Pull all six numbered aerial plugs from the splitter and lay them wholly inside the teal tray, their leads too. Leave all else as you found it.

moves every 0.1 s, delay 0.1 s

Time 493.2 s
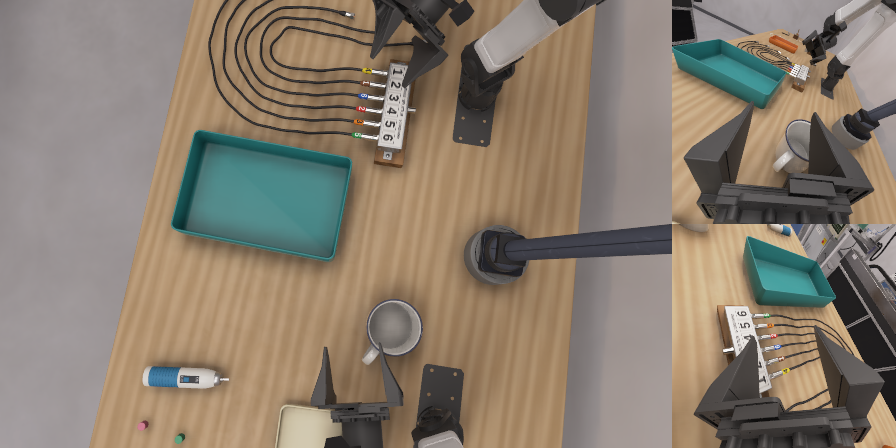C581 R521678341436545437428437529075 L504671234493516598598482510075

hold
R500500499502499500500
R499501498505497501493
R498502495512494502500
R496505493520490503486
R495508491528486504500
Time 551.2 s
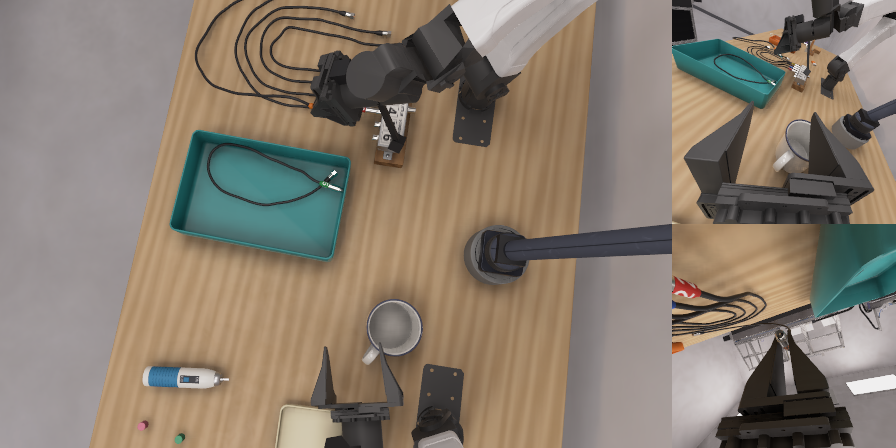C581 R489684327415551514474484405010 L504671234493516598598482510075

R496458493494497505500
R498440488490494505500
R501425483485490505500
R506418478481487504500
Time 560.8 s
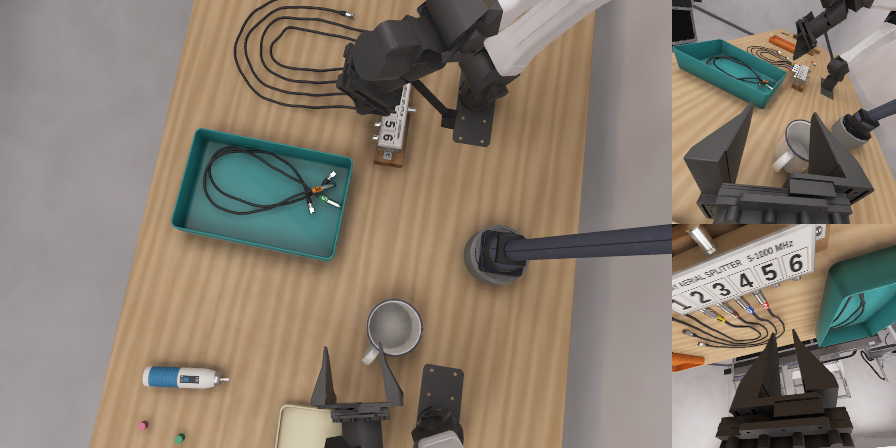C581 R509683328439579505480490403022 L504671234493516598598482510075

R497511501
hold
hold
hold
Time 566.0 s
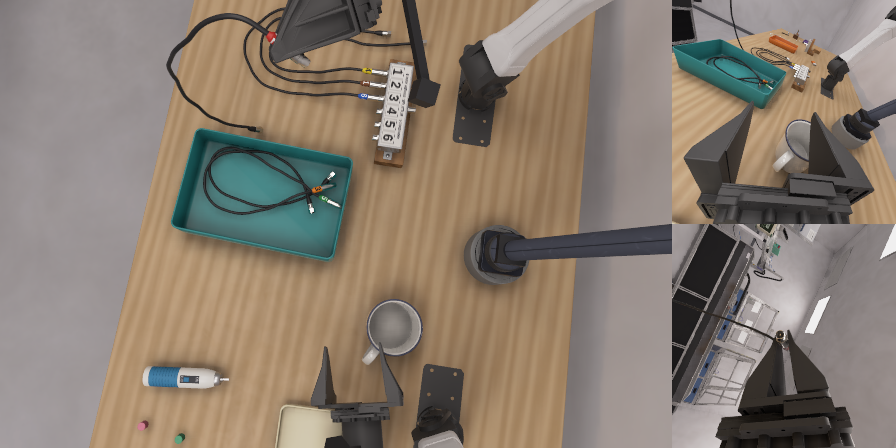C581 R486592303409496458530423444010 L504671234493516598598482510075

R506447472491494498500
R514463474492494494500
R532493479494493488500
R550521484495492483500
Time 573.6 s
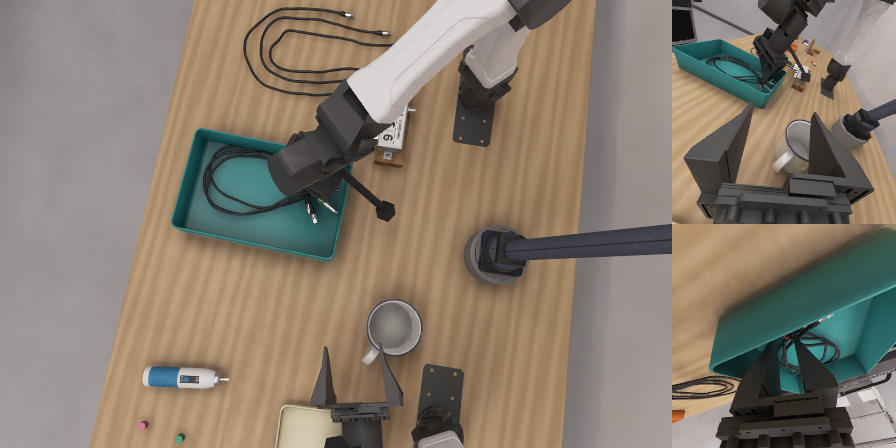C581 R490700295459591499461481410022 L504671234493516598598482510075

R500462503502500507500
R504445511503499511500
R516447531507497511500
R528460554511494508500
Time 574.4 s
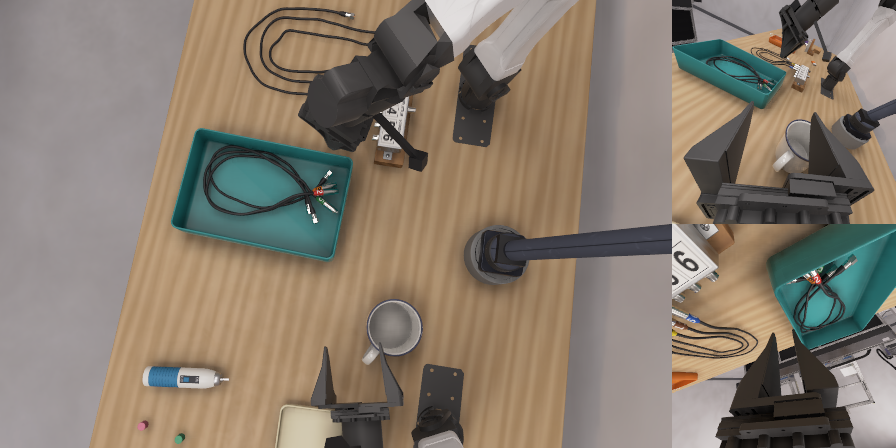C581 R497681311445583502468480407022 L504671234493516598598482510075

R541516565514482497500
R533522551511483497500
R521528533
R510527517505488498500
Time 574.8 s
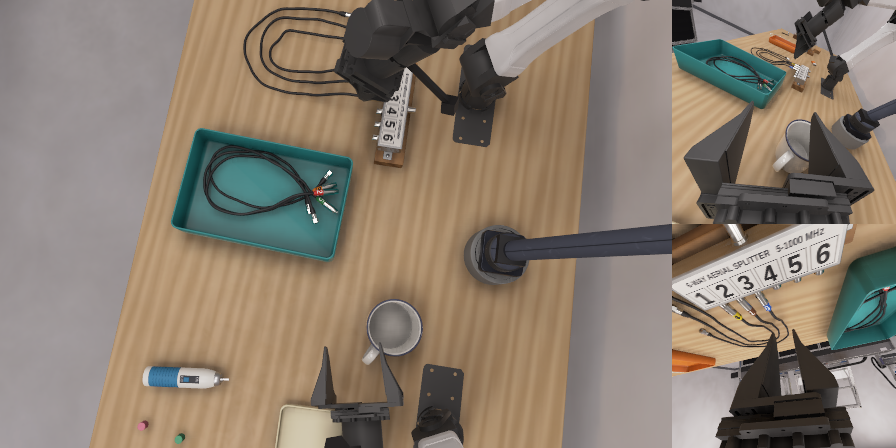C581 R510684335444583508476493403022 L504671234493516598598482510075

R500518505
hold
R492501498
hold
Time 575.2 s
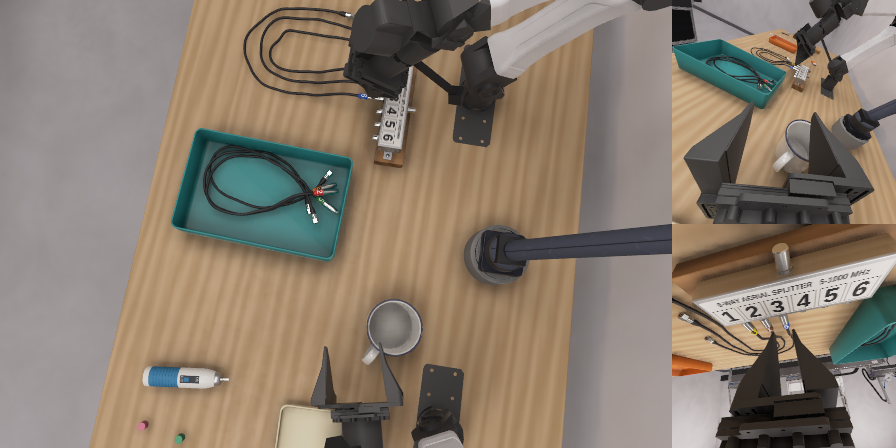C581 R513691340447584507484498401022 L504671234493516598598482510075

R495500498
R495505498
R494510497
R492517497
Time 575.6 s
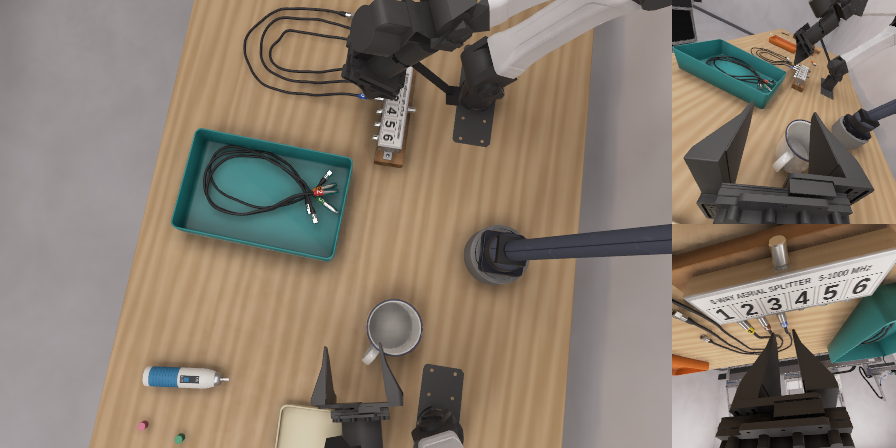C581 R512692339446584506485498401022 L504671234493516598598482510075

R491520497499499502500
R490519498
R489515497499499504500
R489509497
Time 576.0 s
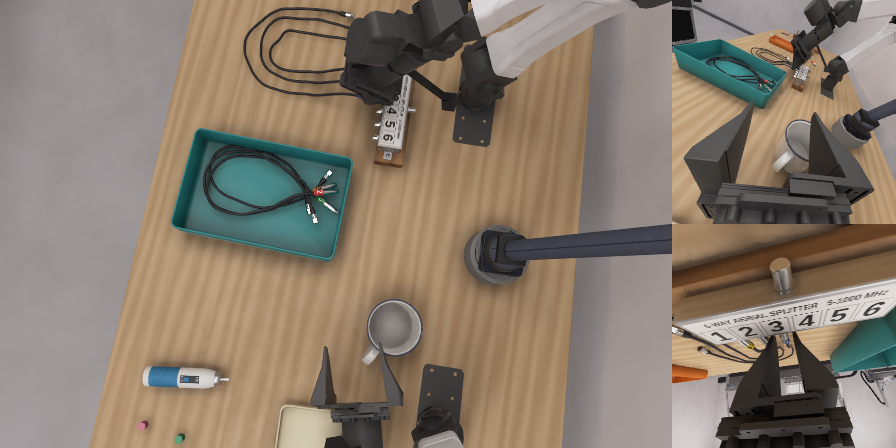C581 R512699339447585507485498401022 L504671234493516598598482510075

R491503497499498504478
R493500498
hold
hold
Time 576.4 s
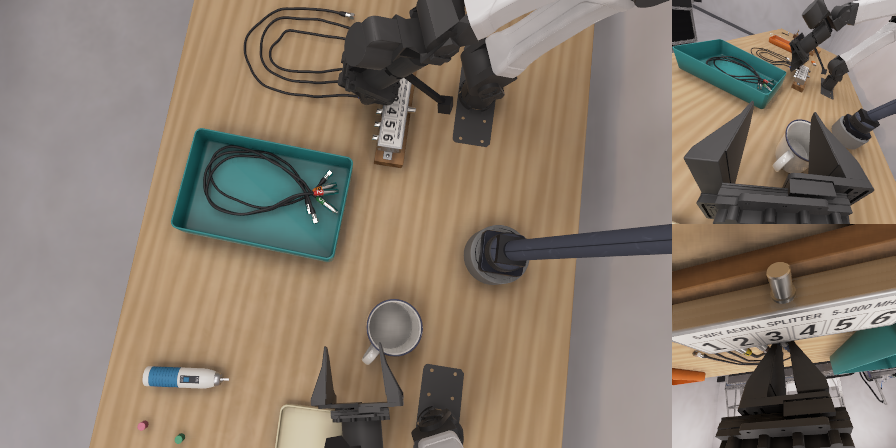C581 R511700339446584506486498401010 L504671234493516598598482510075

R492497498499499504500
R477489498500501511500
R460479499500503519500
R448469499500504526500
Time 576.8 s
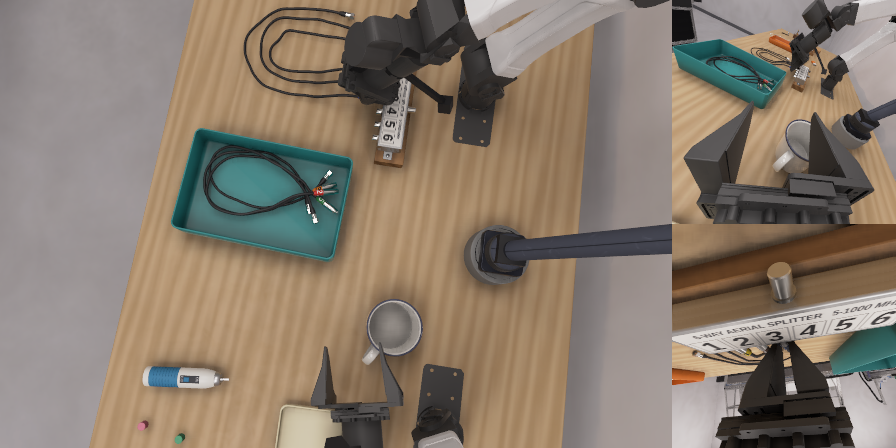C581 R511700339446584506486499401010 L504671234493516598598482510075

R437461500499506532500
R430454500499506537500
R423449500499507541500
R419443500498508544500
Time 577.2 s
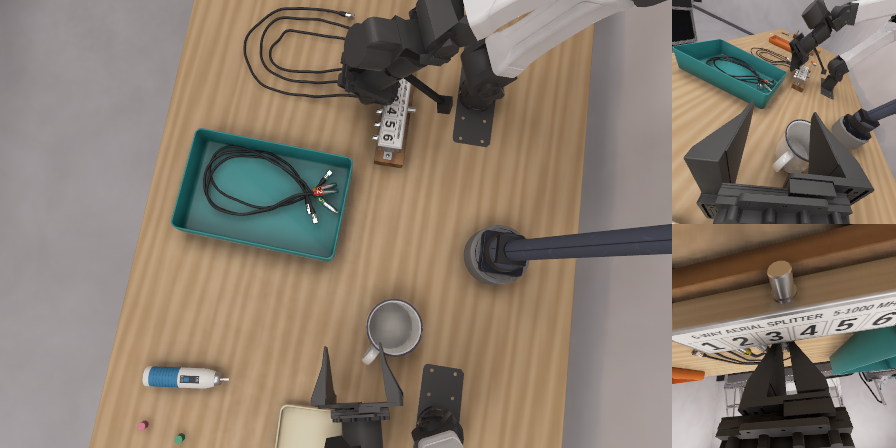C581 R510700340445583508486500401010 L504671234493516598598482510075

R417439499498508545500
R442450500498506533500
R464465502499505522500
R477476502499504514500
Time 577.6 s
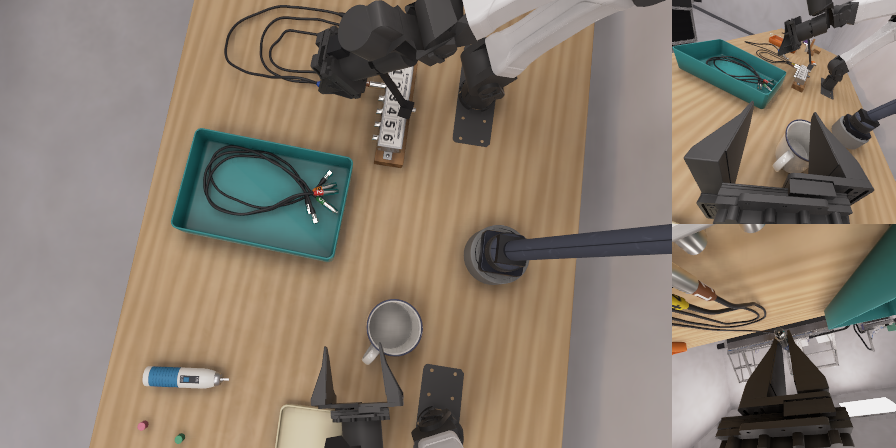C581 R491687339420559511481492402010 L504671234493516598598482510075

hold
hold
hold
hold
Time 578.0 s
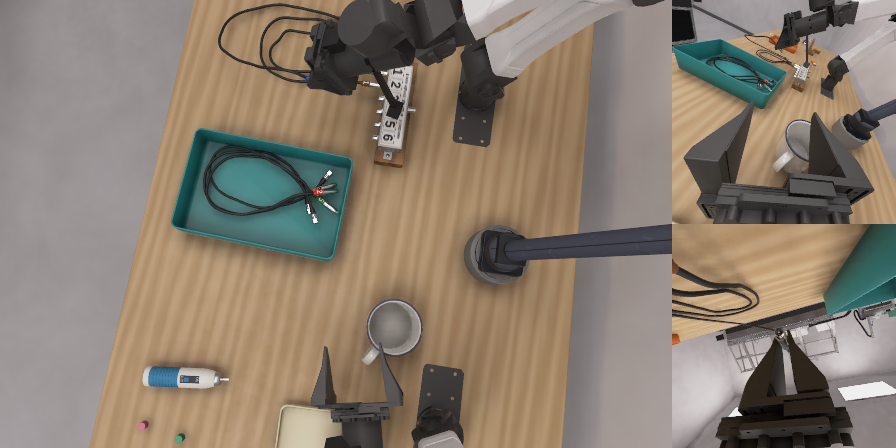C581 R487683339416553512480491402010 L504671234493516598598482510075

hold
hold
hold
hold
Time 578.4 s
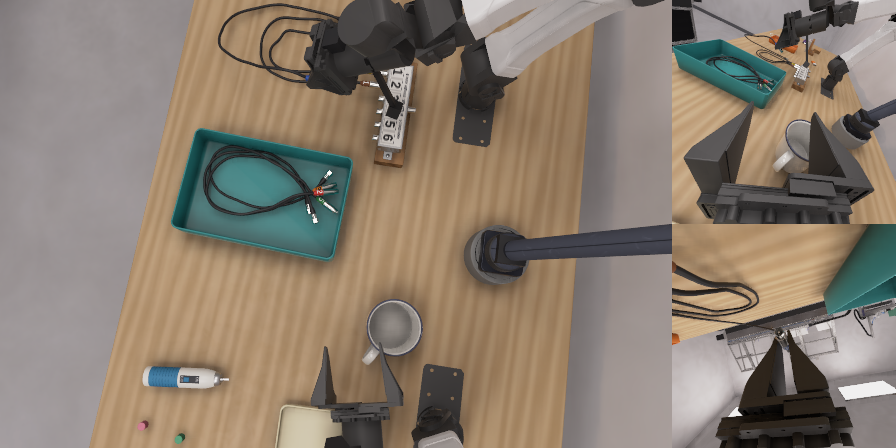C581 R487683339416552512480491402010 L504671234493516598598482510075

hold
hold
hold
hold
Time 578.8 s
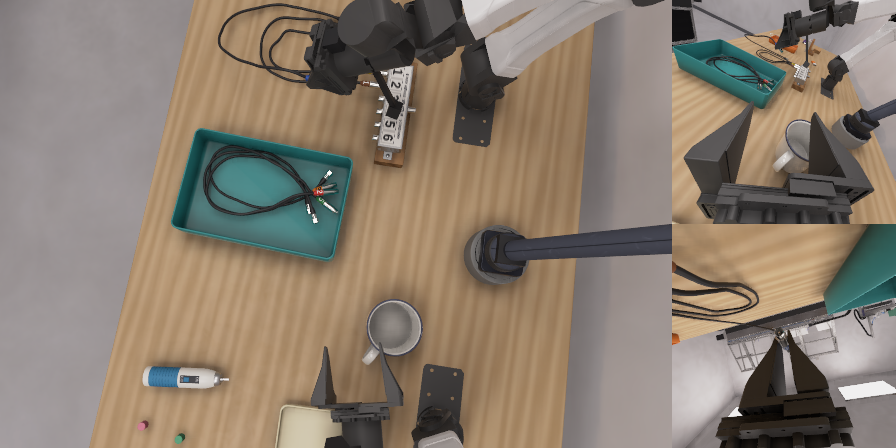C581 R487683339416552512480491402010 L504671234493516598598482510075

hold
hold
hold
hold
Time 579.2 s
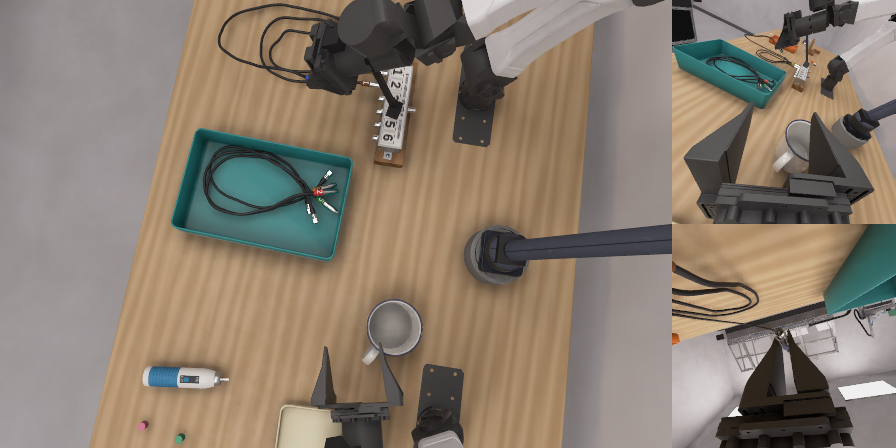C581 R487683339416552512480491402010 L504671234493516598598482510075

hold
hold
hold
R495487498499501503500
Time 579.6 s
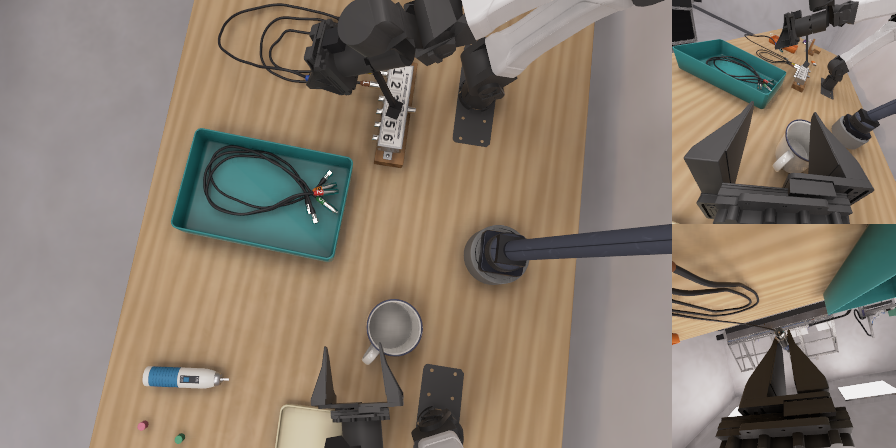C581 R487683339416552512480491402010 L504671234493516598598482510075

R494477494498500503500
R494457486497500503500
R496441479496499501500
R499428475494498500500
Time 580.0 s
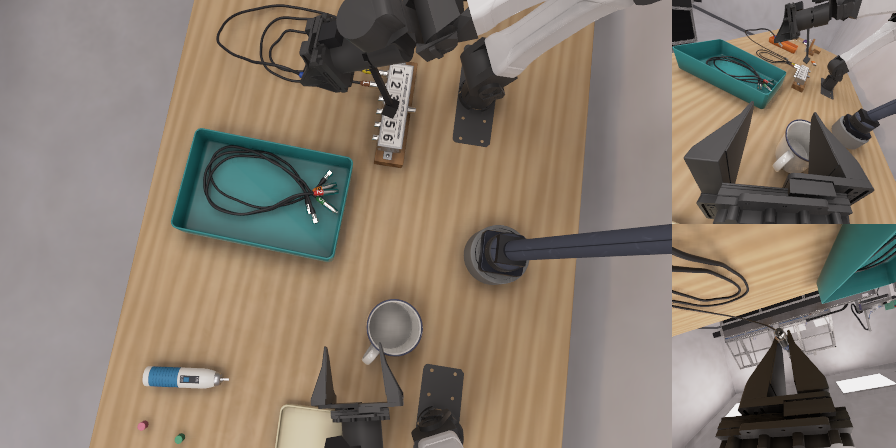C581 R484674336413549510482488402010 L504671234493516598598482510075

R503423475493497498500
R507424475491495497500
R511426473488493496500
R513426469483489496500
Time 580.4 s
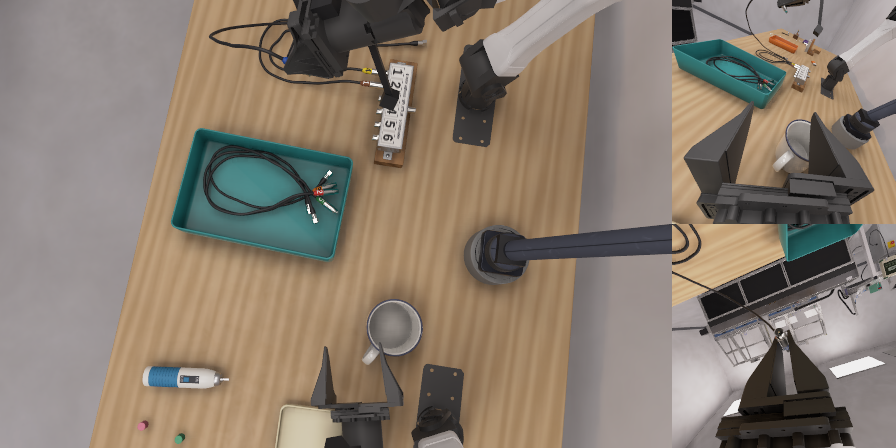C581 R481646328409542502488479403010 L504671234493516598598482510075

R515426465478485497500
R517426463473480498500
R520427461470476500500
R522426459467474501500
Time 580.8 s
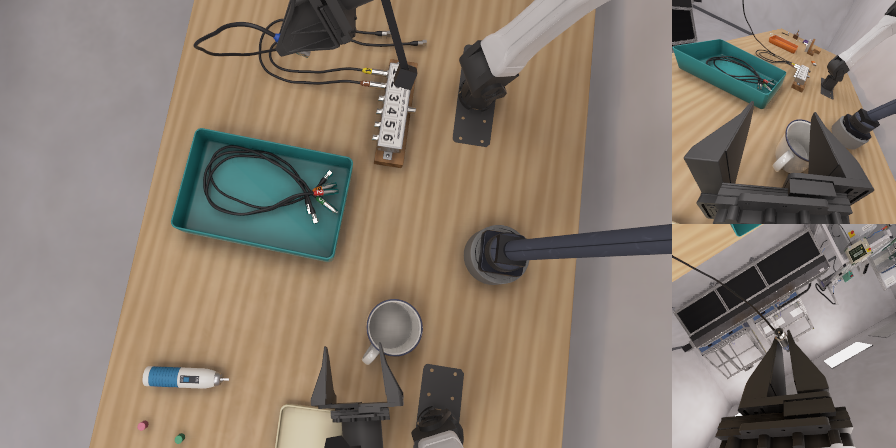C581 R483619320409537483501460408010 L504671234493516598598482510075

R523425455466472502500
R523420449466473503500
R523420443468474502500
R531430441472478500500
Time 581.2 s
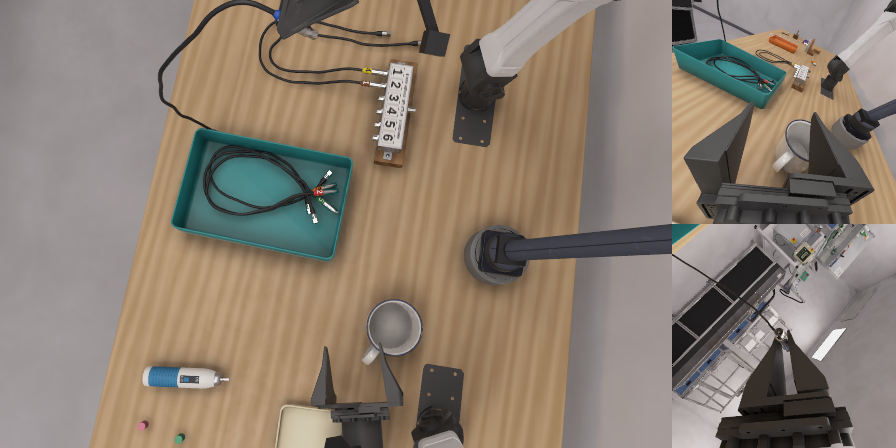C581 R487596310414522455522436426010 L504671234493516598598482510075

R542448443475481496500
R561478452479484491500
R574505463482487487500
R575528475486491486500
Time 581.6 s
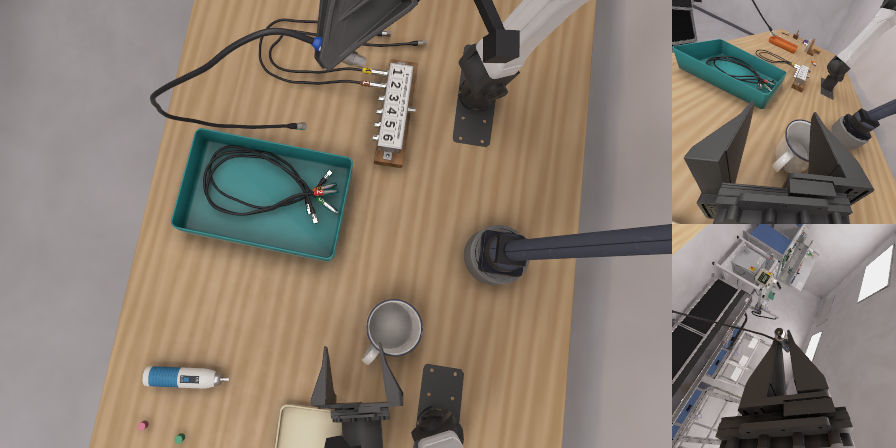C581 R500581293427510433536422449010 L504671234493516598598482510075

R561543484491495486500
R527558492499502489500
R493568498508508493500
R466574504516512496500
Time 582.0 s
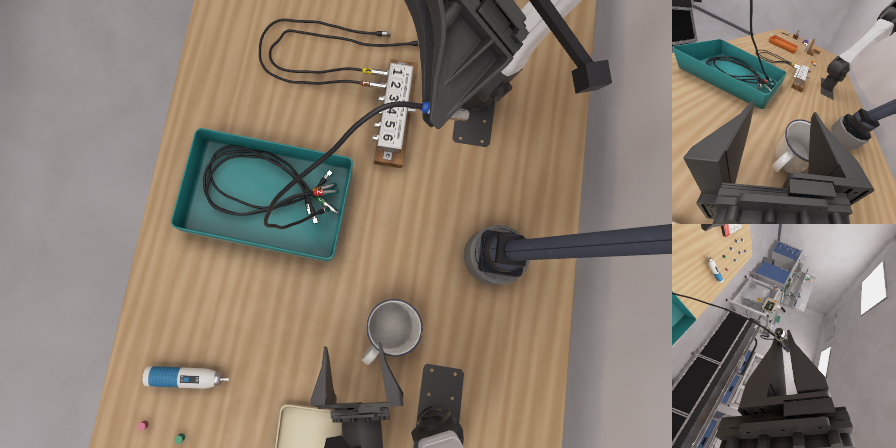C581 R520596287436518425527414456010 L504671234493516598598482510075

R451577507523513499500
R447582510528511499500
R450589512531510496500
R461591516533509492500
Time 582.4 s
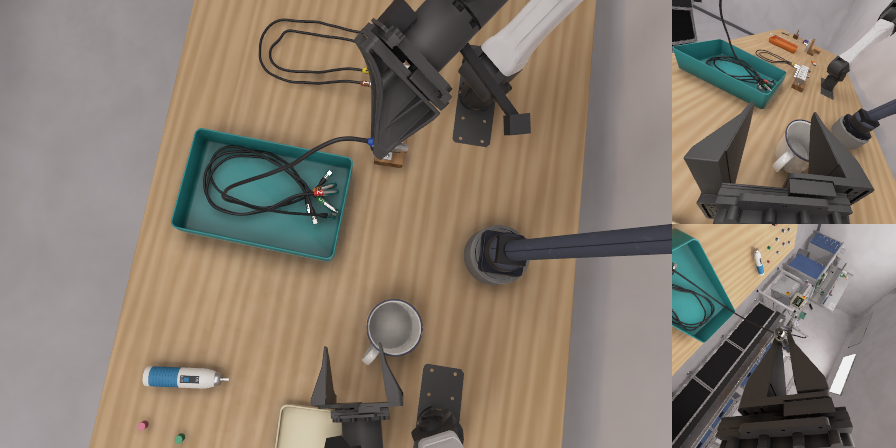C581 R508622288430538439515425436010 L504671234493516598598482510075

R471591518534509488500
R482590518533509484500
R489593517533509479500
R488596512530509475500
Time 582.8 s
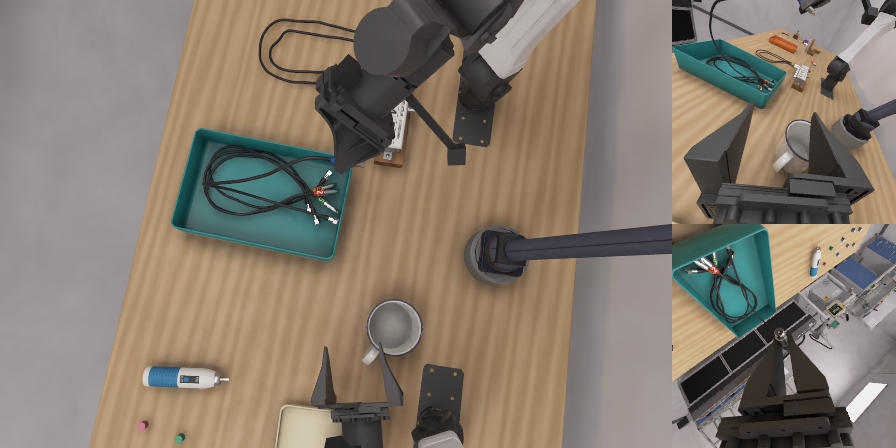C581 R500649291434563460501447415010 L504671234493516598598482510075

R482594506527509472500
R475586501521508472500
R471575496514508474500
R475568496510506479500
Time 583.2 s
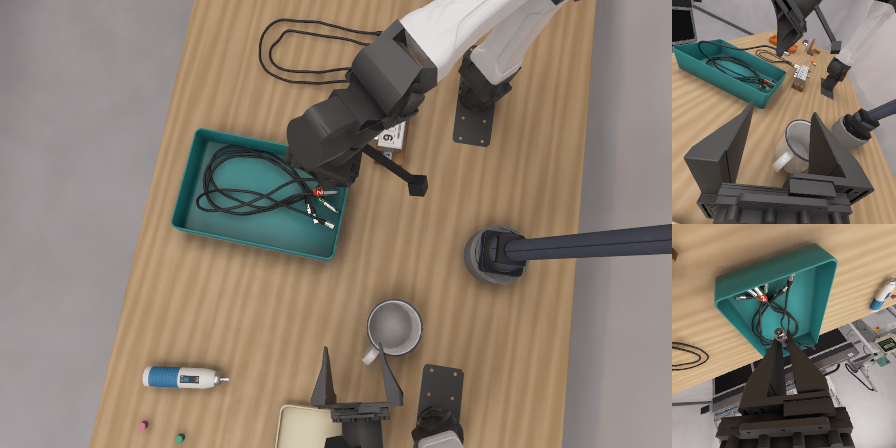C581 R495674291450585482486471405010 L504671234493516598598482510075

R485563496507504484500
R494553496505502489500
R497541496503501494500
R497526496
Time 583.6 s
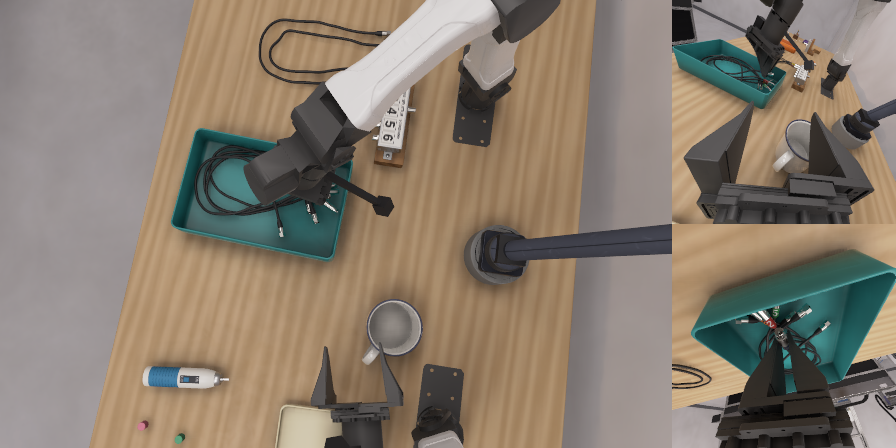C581 R489694290467594494477486404010 L504671234493516598598482510075

hold
hold
hold
hold
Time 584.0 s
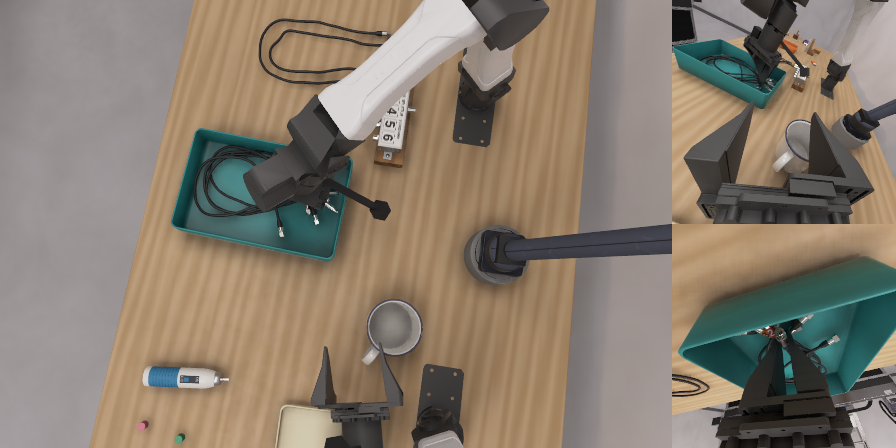C581 R489700290470595496477488404010 L504671234493516598598482510075

hold
hold
R496503497499500501512
hold
hold
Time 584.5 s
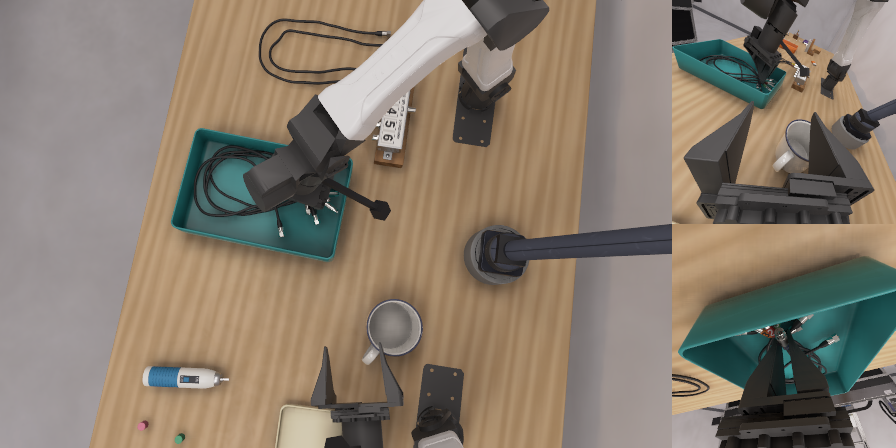C581 R489700290470595495477488404010 L504671234493516598598482510075

hold
R498502501
R498495502501501502500
R498485503502500504500
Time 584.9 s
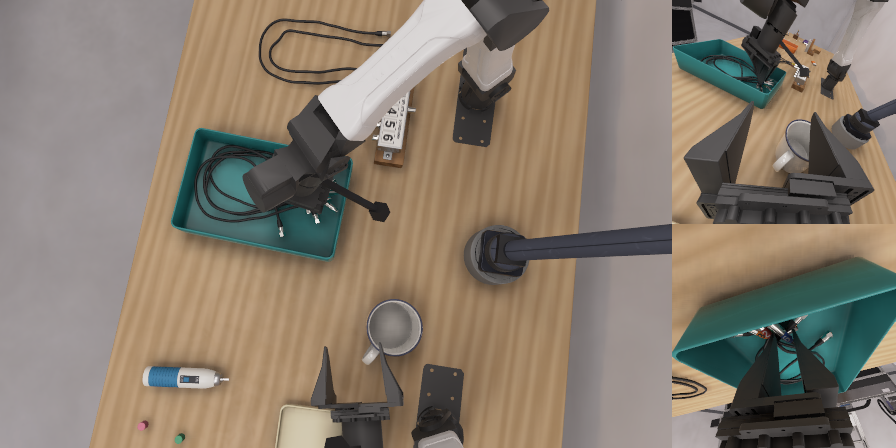C581 R488700289469595494477486404022 L504671234493516598598482510075

R500465505502500508500
R502449512504500511500
R512446529505500511500
R523456549507499508500
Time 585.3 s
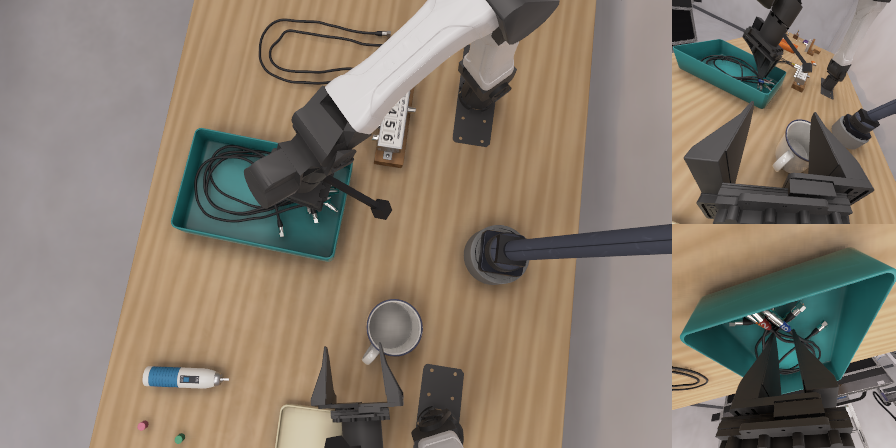C581 R488693289463593493478484404022 L504671234493516598598482510075

R534476571510498504500
R540493583511496500500
R543504588511494499500
R544508587510493498500
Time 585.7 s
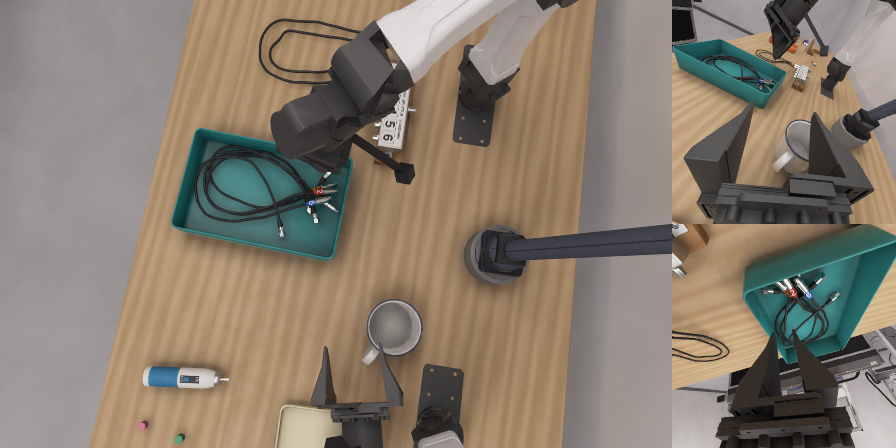C581 R494681305455589497478486404022 L504671234493516598598482510075

R544508581509491498500
R541508573508490497500
R535513561506489497500
R527519547505490497500
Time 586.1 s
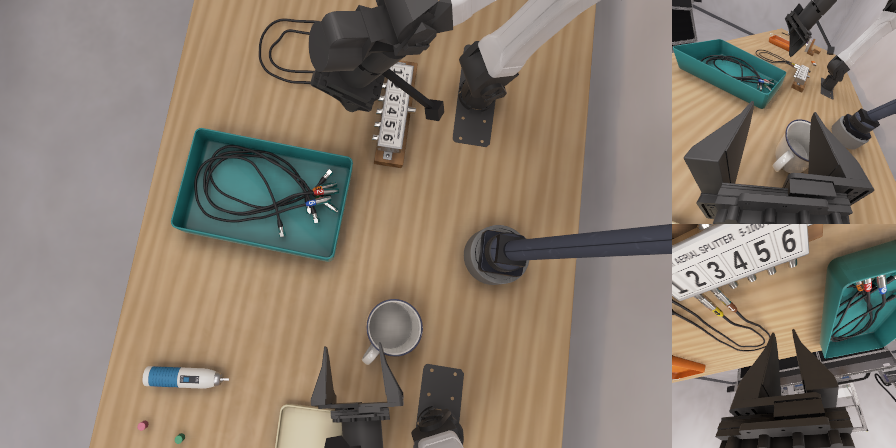C581 R504682329455589505477493403022 L504671234493516598598482510075

R518524530
R507524515
R498517506
hold
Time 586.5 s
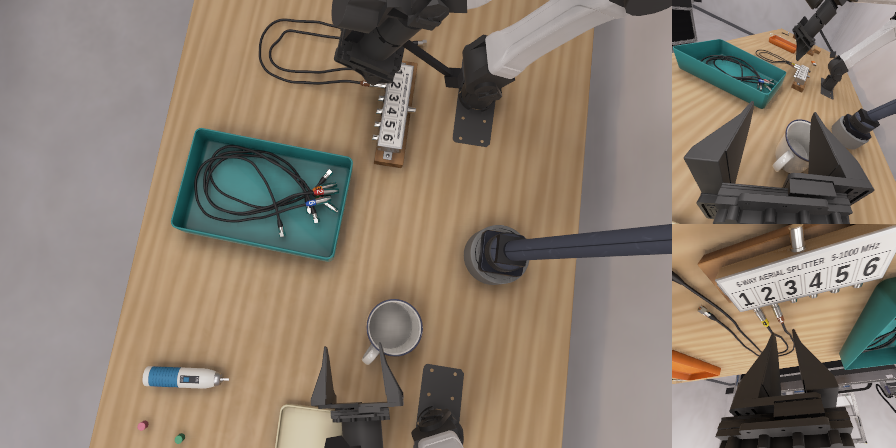C581 R514689345459591507482500402022 L504671234493516598598482510075

R492502499500496503500
R494500499
hold
R497501500
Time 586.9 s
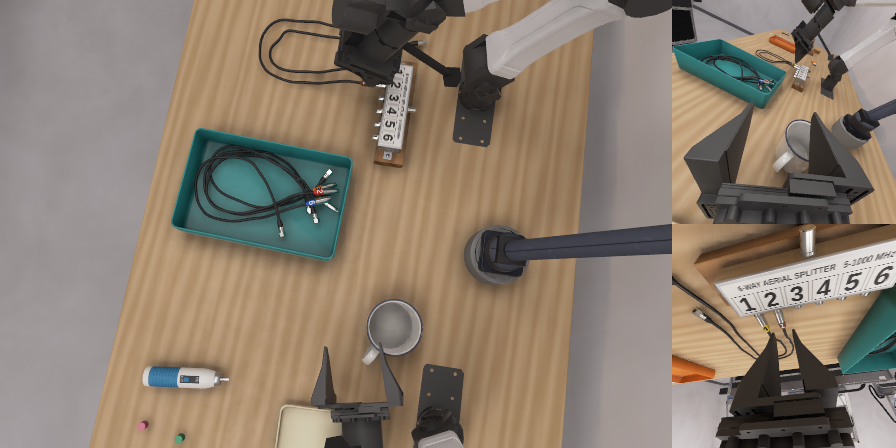C581 R513691345458590506485500401022 L504671234493516598598482510075

R498505500
R498511501
R497518502
R496523502499499501500
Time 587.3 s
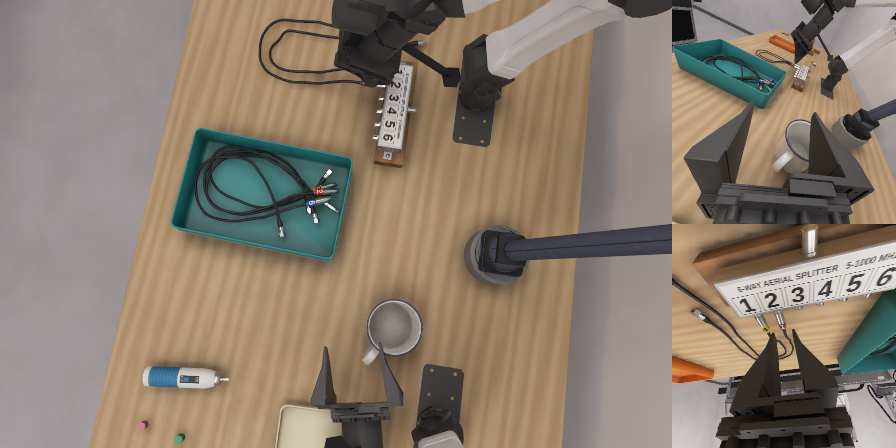C581 R513693345458590506485500401022 L504671234493516598598482510075

R493523501
R491519500
R490512499
R490505499499498504478
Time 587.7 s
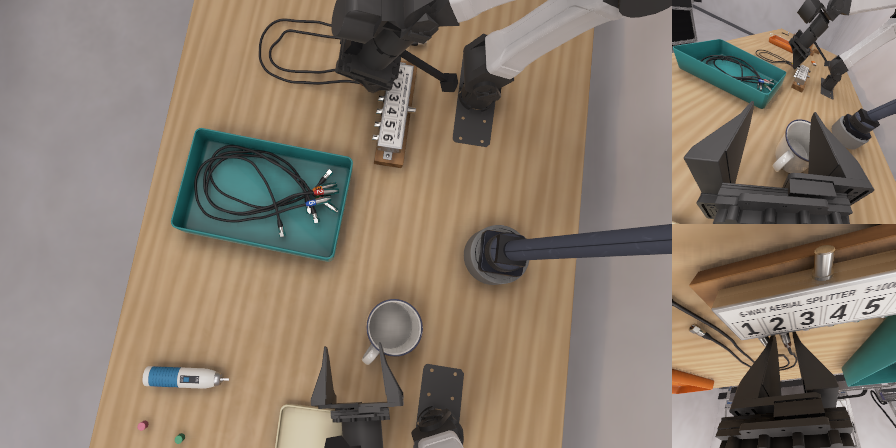C581 R514700346460591506485500401022 L504671234493516598598482510075

hold
R494500500
hold
R491498500500499504500
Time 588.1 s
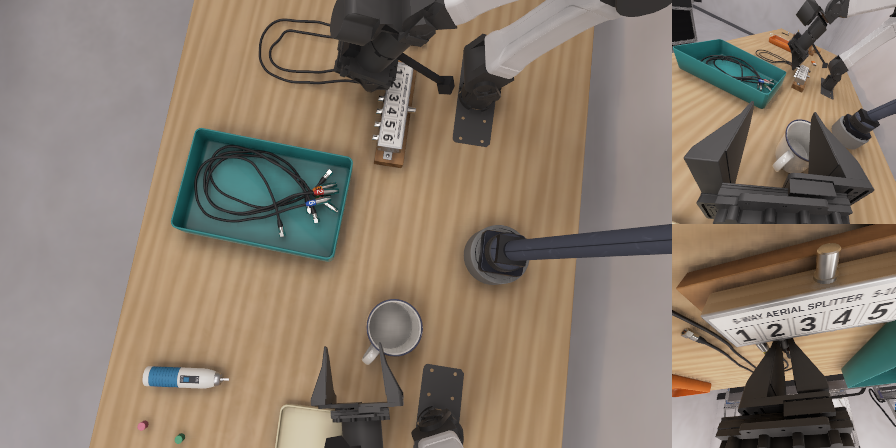C581 R513701346459591505486499401010 L504671234493516598598482510075

R474491502502500511500
R455483503503500520500
R439474505503501528500
R426466506504502534500
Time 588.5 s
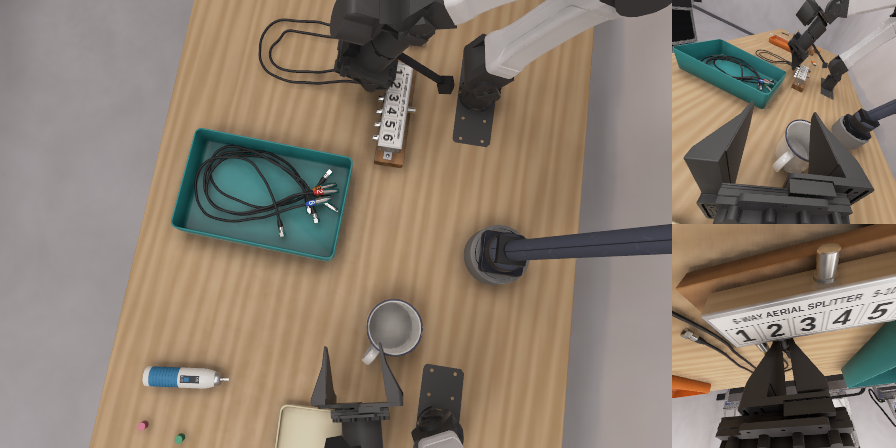C581 R513701346459591505486499401010 L504671234493516598598482510075

R416459507504503539500
R408453507504503543500
R404448507504503547500
R419450506503503541500
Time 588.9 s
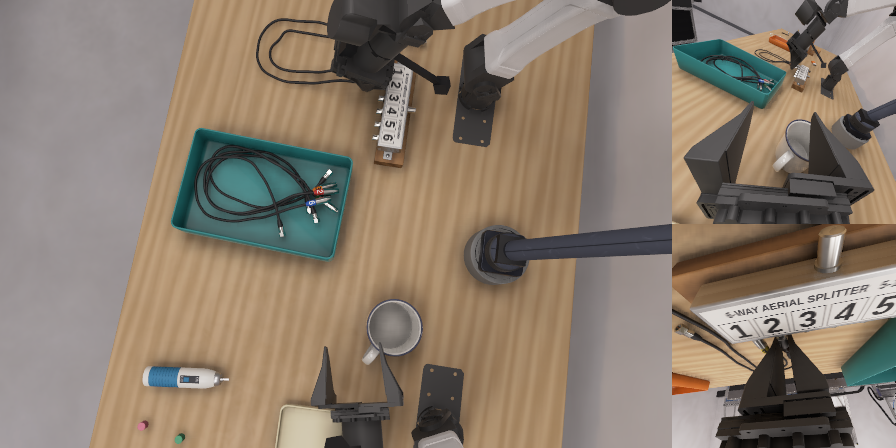C581 R506699347451587507486500401010 L504671234493516598598482510075

R450464505502503527500
R466473504501502519500
R476480503501502513500
hold
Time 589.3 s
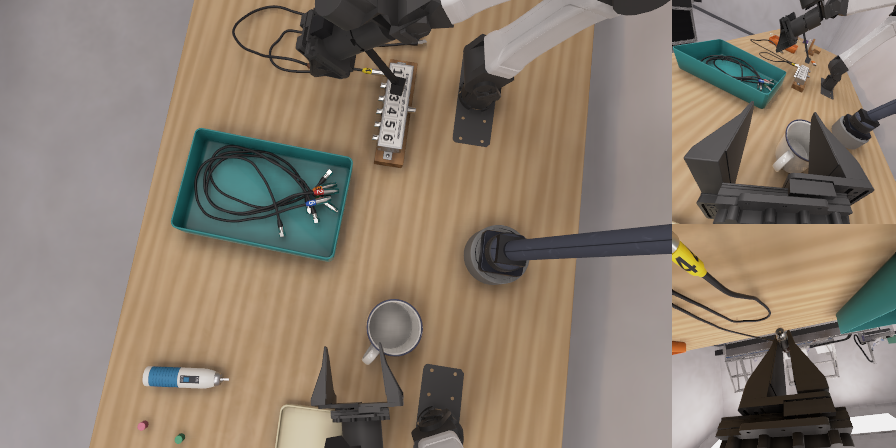C581 R488689348426567509485497401010 L504671234493516598598482510075

R489490502
hold
hold
R495495501500501503500
